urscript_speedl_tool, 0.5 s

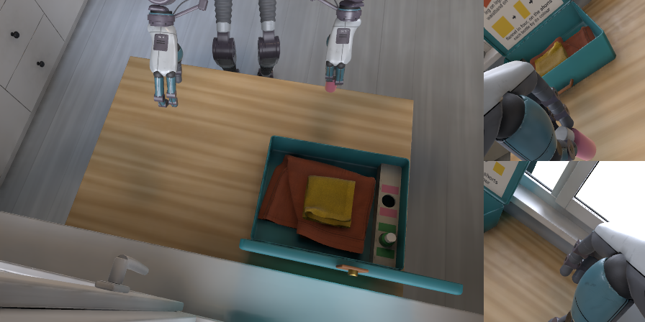R -218 865 561, -3 98 -18, -12 -18 -98, 65, tips 21 16 153, 30 101 155, 6 101 155. L 234 963 669, 9 100 -1, 14 0 99, 16, tips 21 -38 153, 30 -75 155, 5 -75 154. Camera 1873, -4 93 37, 100 4 0

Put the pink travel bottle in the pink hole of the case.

speedl(in_tool([0.000, 0.000, 0.000, 0.00, 0.00, 0.00]), a=5) # right
rq_move(116) # right
set_thumb([0.000, 0.000, 0.000]) # right
set_index([0.000, 0.000, 0.000]) # right
set_middle([0.000, 0.000, 0.000]) # right
speedl(in_tool([-0.079, -0.108, -0.073, 0.01, 0.00, 0.08]), a=5) # left
rq_move(254) # left
set_thumb([0.000, -0.002, 0.000]) # left
set_index([0.000, 0.002, 0.000]) # left
set_middle([0.002, 0.003, 0.000]) # left
